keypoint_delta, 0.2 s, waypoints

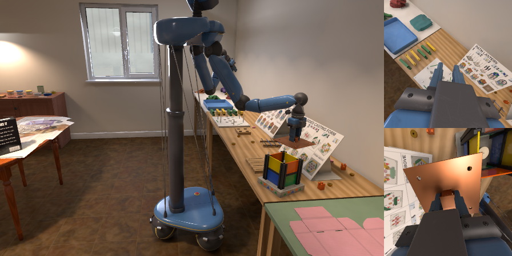R 580 494 1316, 0 100 0, -89 0 -45, 32. L 381 209 2304, 57 65 51, 67 0 -74, 26. Base. Camera 1523, 0 31 95, 100 -1 0

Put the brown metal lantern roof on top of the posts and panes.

R444499426485501492513501506 L499499501501500498500501498 B500499500
